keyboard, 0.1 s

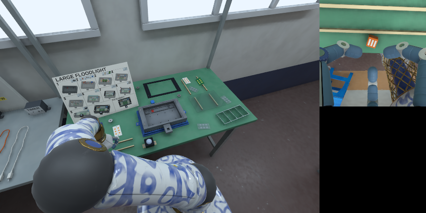R -254 669 262, 0 100 1, 98 1 -18, 38, tips 0 -27 133, 23 14 132, -24 13 132. Base. Camera 1537, 0 77 64, 100 0 0

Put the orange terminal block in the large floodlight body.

-
